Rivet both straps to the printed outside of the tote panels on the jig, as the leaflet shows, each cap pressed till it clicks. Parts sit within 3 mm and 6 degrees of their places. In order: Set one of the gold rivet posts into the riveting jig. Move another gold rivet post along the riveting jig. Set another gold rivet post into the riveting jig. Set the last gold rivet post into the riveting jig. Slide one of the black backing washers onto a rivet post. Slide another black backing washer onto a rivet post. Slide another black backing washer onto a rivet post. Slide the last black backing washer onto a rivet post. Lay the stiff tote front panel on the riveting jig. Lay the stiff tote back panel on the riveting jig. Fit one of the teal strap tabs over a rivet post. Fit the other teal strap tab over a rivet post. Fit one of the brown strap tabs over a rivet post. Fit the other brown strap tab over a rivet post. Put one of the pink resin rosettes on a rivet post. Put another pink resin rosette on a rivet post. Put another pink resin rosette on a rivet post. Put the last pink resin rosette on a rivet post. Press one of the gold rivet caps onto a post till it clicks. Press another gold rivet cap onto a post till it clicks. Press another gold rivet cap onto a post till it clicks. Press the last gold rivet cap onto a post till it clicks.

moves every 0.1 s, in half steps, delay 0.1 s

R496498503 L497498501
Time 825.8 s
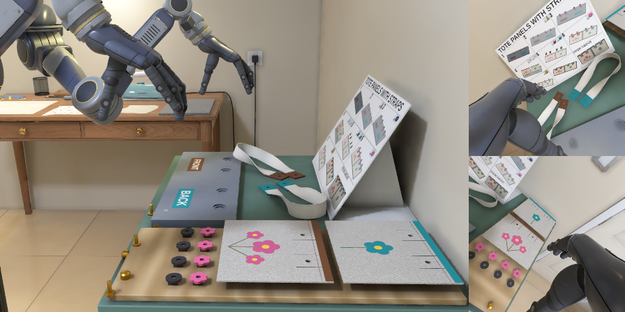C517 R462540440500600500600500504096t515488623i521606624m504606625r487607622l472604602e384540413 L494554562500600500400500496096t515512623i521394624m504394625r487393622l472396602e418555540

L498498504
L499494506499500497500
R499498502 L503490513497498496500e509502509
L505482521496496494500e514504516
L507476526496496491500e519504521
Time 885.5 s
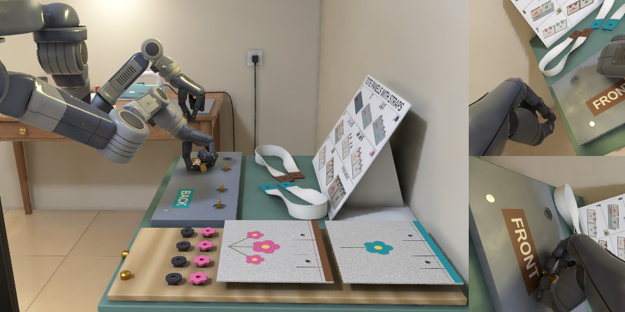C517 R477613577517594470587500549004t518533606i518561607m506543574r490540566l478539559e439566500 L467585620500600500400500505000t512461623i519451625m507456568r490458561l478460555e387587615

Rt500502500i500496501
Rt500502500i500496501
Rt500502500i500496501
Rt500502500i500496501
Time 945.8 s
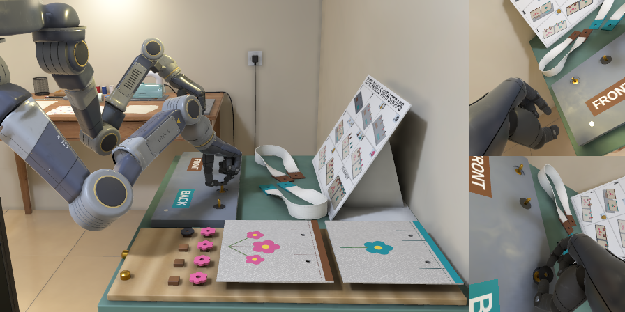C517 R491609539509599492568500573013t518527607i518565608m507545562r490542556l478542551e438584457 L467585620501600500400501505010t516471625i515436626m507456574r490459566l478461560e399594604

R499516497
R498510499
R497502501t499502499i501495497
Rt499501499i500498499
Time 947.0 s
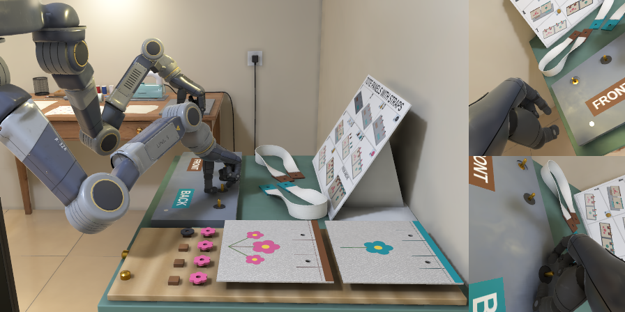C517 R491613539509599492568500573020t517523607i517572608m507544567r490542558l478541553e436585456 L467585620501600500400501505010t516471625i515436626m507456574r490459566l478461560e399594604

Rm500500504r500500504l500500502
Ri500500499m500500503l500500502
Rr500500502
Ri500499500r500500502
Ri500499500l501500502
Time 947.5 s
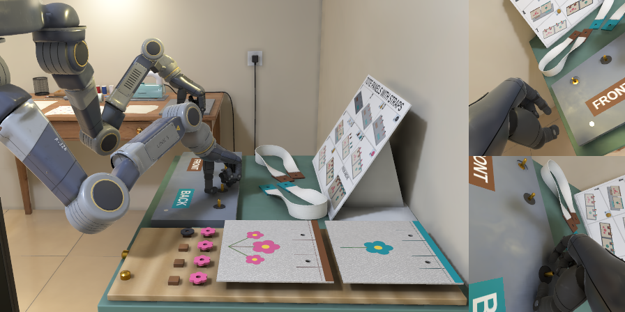C517 R491613539509599492568500573020t517523607i517572607m507543574r490541565l478539558e436585456 L467585620501600500400501505010t516471625i515436626m507456574r490459566l478461560e399594604

Rr500499501
R499498497i500499500
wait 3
R498476499
R498452499e522478500
R496430498
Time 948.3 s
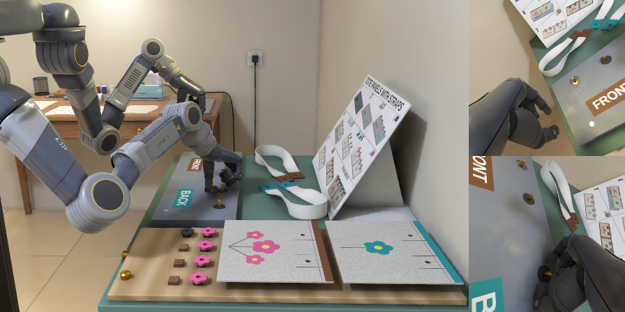C517 R491611539509599492568500573019t517523607i517571607m507543574r490540566l479539559e437585457 L467585620501600500400501505010t516471625i515436626m507456574r490459566l478461560e399594604

R497420496
R498430499
R498452499
R498474499
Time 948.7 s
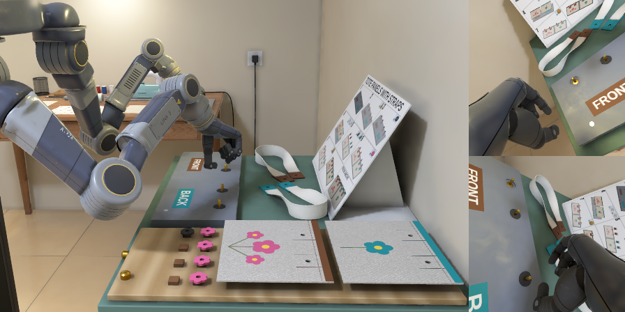C517 R491596539509599492568500573019t517523607i517571607m507543574r490540566l479539559e443578458 L467585620501600500400501505010t516471625i515436626m507456574r490459566l478461560e399594604

hold
hold
hold
B500504500
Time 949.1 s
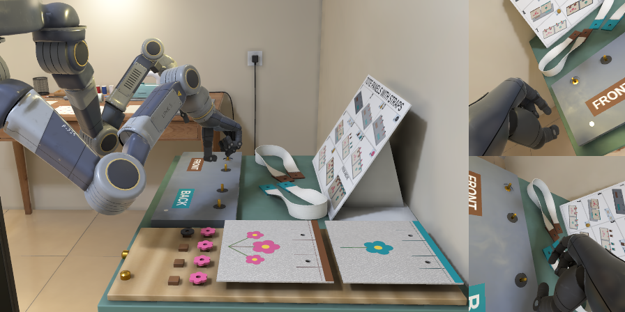C517 R491593539509599492568500573019t517523607i517571607m507543574r490540566l479539559e445577458 L467585620501600500400501505010t516471625i515436626m507456574r490459566l478461560e399594604

B500515500
B501530499
B501541499
R499500511 B500545500
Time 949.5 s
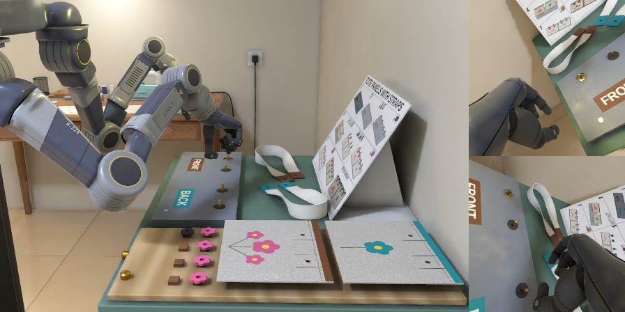C517 R492593546509599492568499573019t517523607i517571607m507543574r490540566l479539559e445577465 L468585628501600500400501505010t516471625i515436626m507456574r490459566l478461560e400594610

B500540500
R496496496500500500500 B501529499
L497492487502500501500 B500513499
R501498485
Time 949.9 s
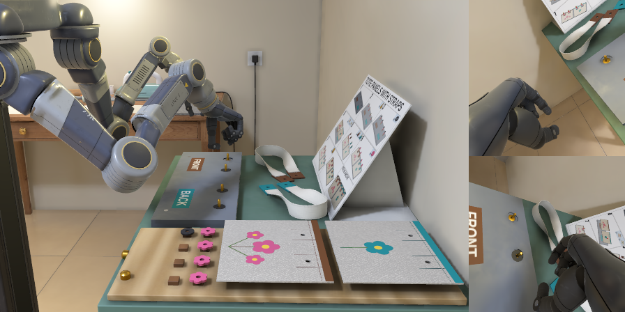C517 R493593565509599491568501573019t517523607i517571607m507543574r490540566l479539559e446577482 L469586646501600499400501505010t516471625i515436626m507456574r490459566l478461560e401594627

hold
hold
hold
hold
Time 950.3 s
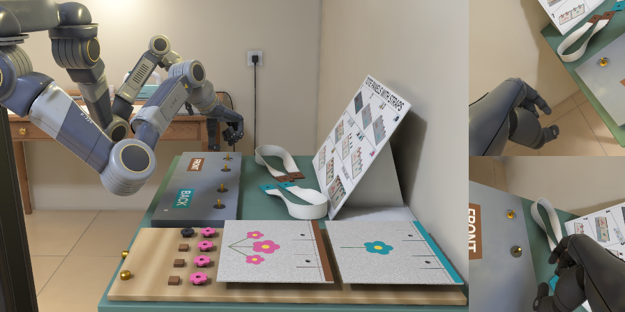C517 R493593562509599492568500573019t517523607i517571607m507543574r490540566l479539559e446577482 L469585643500600500400500505010t516471625i515436626m507456574r490459566l478461560e401594628

hold
hold
hold
hold
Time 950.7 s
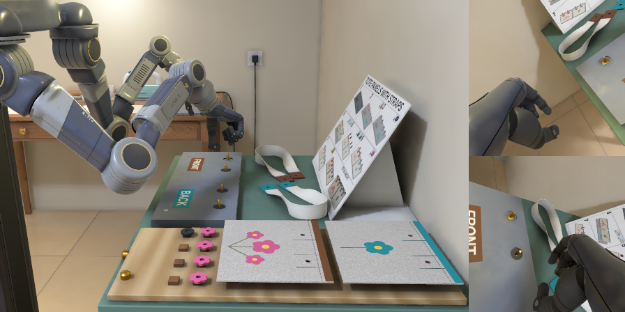C517 R493593563509599491568500573019t517523607i517571607m507543574r490540566l479539559e446577483 L469585644500600500400500505010t516471625i515436626m507456574r490459566l478461560e401594628

R492500476t500500499
R486500448502500501500
R481502421503500504500
R478502406503500504500
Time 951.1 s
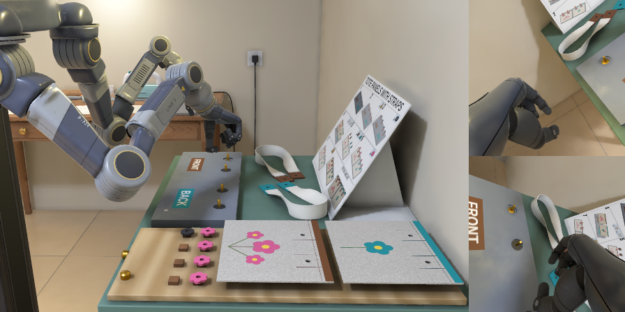C517 R491593555508599492568500573019t517523606i517571607m507543574r490540566l479539559e443579479 L469585645500600500400500505010t516471625i515436626m507456574r490459566l478461560e401594628

R476502401503500504500
R477502399503500504500e445528444
R475502398503500504500e443526449
R475502398503500504500e438526458
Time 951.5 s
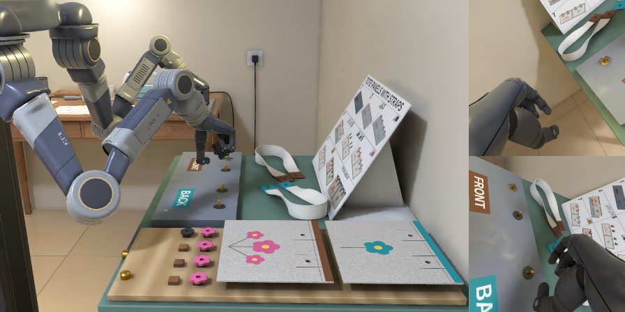C517 R486593533506600495569499573019t517523606i517571607m507543574r490540566l479539559e432587466 L469585644500600500400500505010t516471625i515436626m507456574r490459566l478461560e401594628

R475502398503500504500
R475502398503498504500
R475504398502498505500
R477504399502500505500
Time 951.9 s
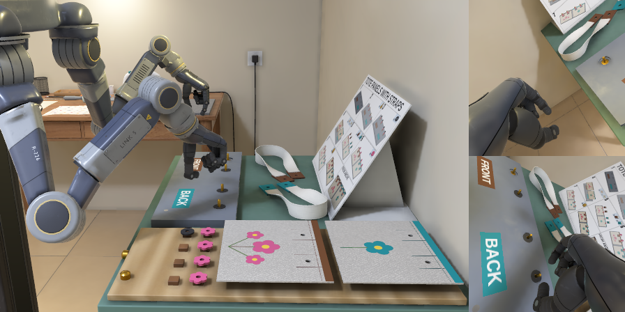C517 R481594511504600498568499573019t517523606i517571607m507543574r490540566l479539559e417593458 L469585644500600500400500505010t516471625i515436626m507456574r490459566l478461560e401594628

R477508399
R477514399501500503500
R478528406503500504500
R481544421502500505500e455512505
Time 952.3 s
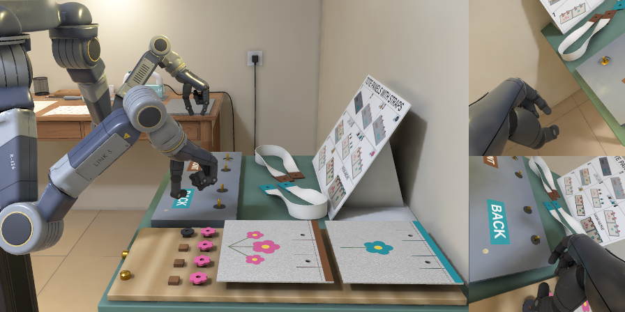C517 R476597488502600499568499573019t517523606i517571607m507543574r490540566l479539559e405596456 L469585644500600500400500505010t516471625i515436626m507456574r490459566l478461560e401594628

R488548452
R494544481
R497526496
hold
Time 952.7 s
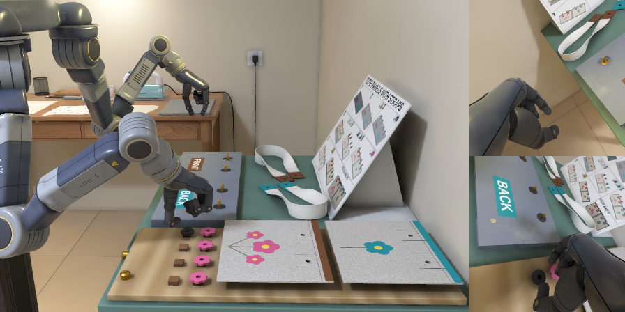C517 R474607480500600500568500573019t517523606i517571607m507543574r490540566l479539559e397599460 L469585644500600500400500505010t516471625i515436626m507456574r490459566l478461560e401594628

hold
hold
R500510500
R500522500
R498524499
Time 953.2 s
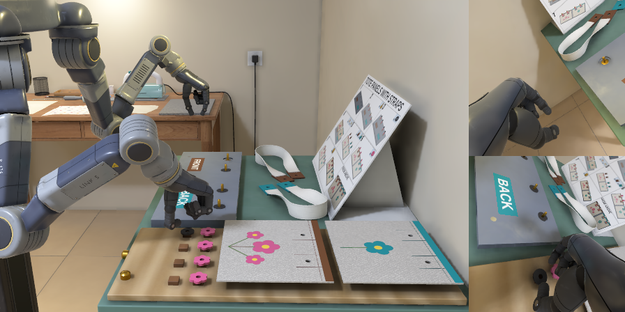C517 R474608480500600500568500573019t517523606i517571607m507543574r490540566l479539559e396600461 L469585644500600500400500505010t516471625i515436626m507456574r490459566l478461560e401594628

R498520499
R498512499
hold
hold
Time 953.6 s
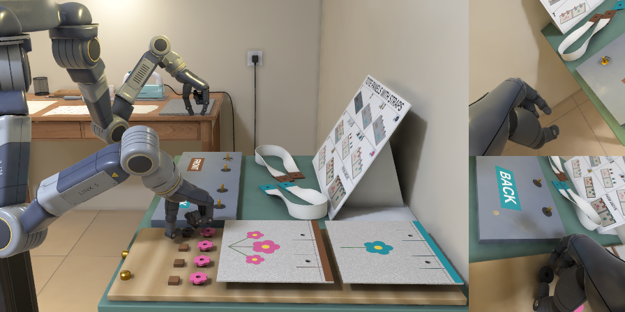C517 R474613480500600500568500573019t517523606i517571607m507543574r490540566l479539559e394601464 L469585644500600500400500505010t516471625i515436626m507456574r490459566l478461560e401594628

Rt500504500i500496500
hold
Rt501504500i501495500
Ri501495500
Rt500502500i500495500
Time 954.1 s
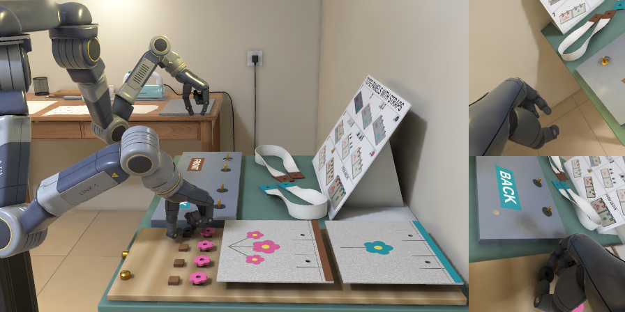C517 R474613480500600500568500573013t517527606i518566607m507543574r490540566l479539559e394601464 L469585644500600500400500505010t516471625i515436626m507456574r490459566l478461560e401594628

Rt500498500i499500500
Rt499501499i500498499m500500499r500500499l500500499
Rt500503498i501497498m500500497r500500497l500500497
Rt500505499i501495498l501500497
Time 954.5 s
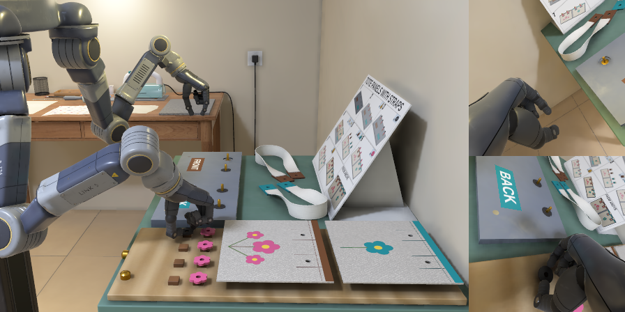C517 R474612480500600500568500573012t517527606i518564607m507543574r490540565l479539559e394601464 L469585644500600500400500505010t516471625i515436626m507456574r490459566l478461560e401594628

Rm500500497r500500497
Rm500500497r500500497l501501498
Rm500500497l500500498
Ri501495498m500500497r500500497l500500498
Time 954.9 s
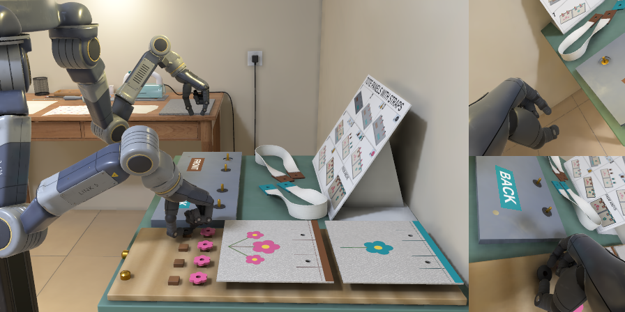C517 R474612480500600500568500573011t517528607i518564607m507544569r490540562l479540555e394601463 L469585644500600500400500505010t516471625i515436626m507456574r490459566l478461560e401594628

Rm500500497l500500498
Rm500500497r500501497l500501498
R500502500
Rm500500497r500501498l500501498
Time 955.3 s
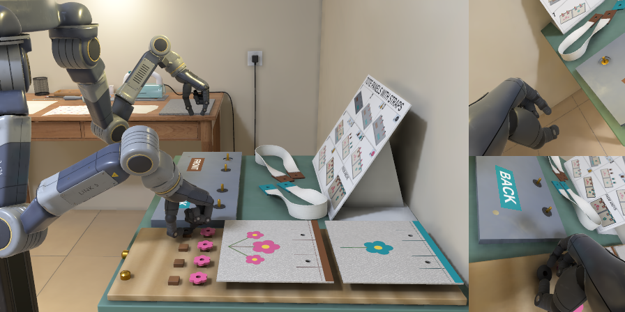C517 R474612480500600500568500573011t517528607i518565607m507544566r490541558l478540553e394601463 L469585644500600500400500505010t516471625i515436626m507456574r490459566l478461560e401594628

hold
hold
R499476506m500501499r500501499l500501499
R501452516
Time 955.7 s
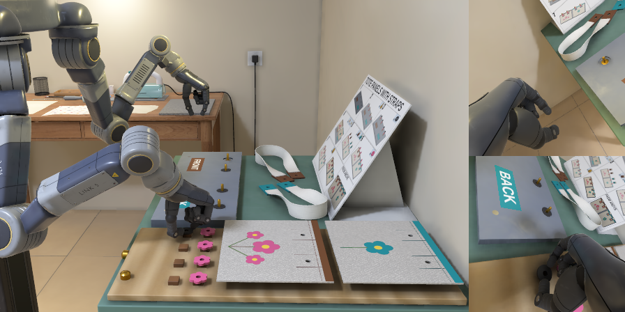C517 R474612480500600500568500573011t517528607i518564607m507544563r490541557l478541551e394601463 L469585644500600500400500505010t516471625i515436626m507456574r490459566l478461560e401594628

R507452548499500497500
R513462582r499501499
R515476599498500499500
R517490605497500496500e543490499
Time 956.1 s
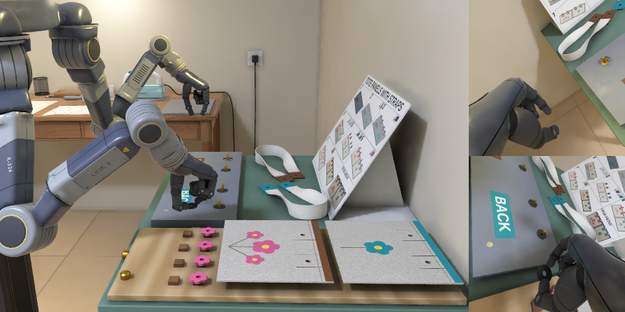C517 R477602493501600499568500573012t517528607i518564607m507545562r490542556l478542551e401599460 L469585644500600500400500505010t516471625i515436626m507456574r490459566l478461560e401594628

R516498606e544490502
R515498604499500497500e551488510
R517498605499500497500e557484515
R517500605499500497500
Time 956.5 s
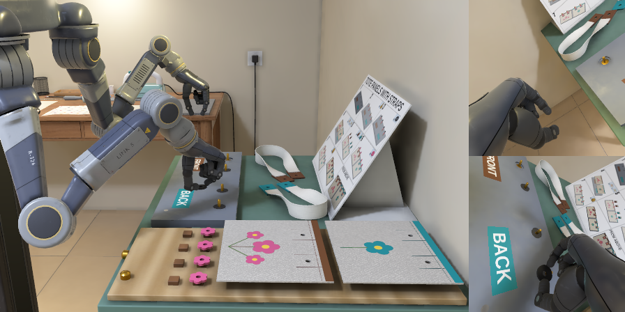C517 R481602517502600497568501573012t517528607i518564607m507545562r489543556l478542551e412596460 L469585644500600500400500505010t516471625i515436626m507456574r490459566l478461560e401594628

R517500605499500497500
R517500605498500495500
R515500604
R516500602499500497500
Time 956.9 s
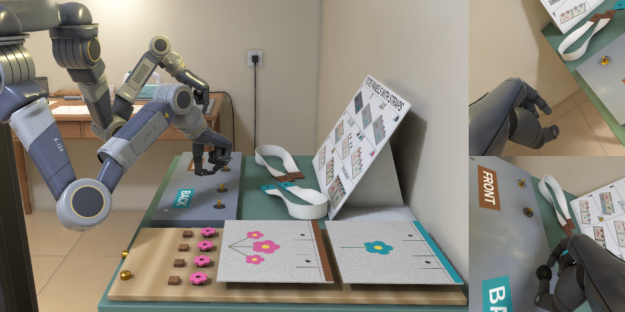C517 R485602541504600495568501573012t517528607i518564607m507545562r489543556l478542551e427591467 L469585644500600500400500505010t516471625i515436626m507456574r490459566l478461560e401594628

R518500603499500497500
R518500603500500496500e555462561
R518500603500500496500
R519500601499500497500
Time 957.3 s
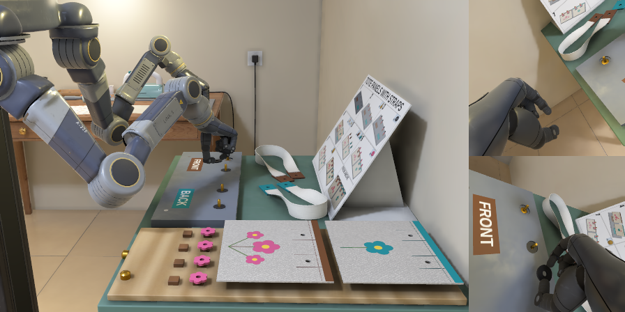C517 R489602565506600494568500573012t517528607i518564607m507545562r489543556l478542551e440583480 L469585644500600500400500505010t516471625i515436626m507456574r490459566l478461560e401594628

R518498603499500497500
R518500603500500496500
R519502601500500496500
R518504594499502497500
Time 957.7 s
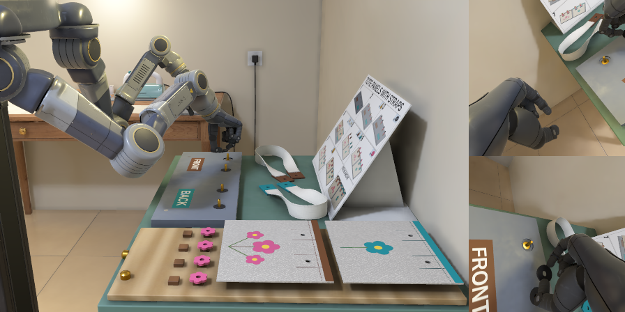C517 R493602589508599493568500574012t517528607i518564607m507545562r489543556l478542551e447574499 L469585644500600500400500505010t516471625i515436626m507456574r490459566l478461560e401594628

R514514570499502497500
R512520539
R507512513
R503504499501500498500t500504497i500495499
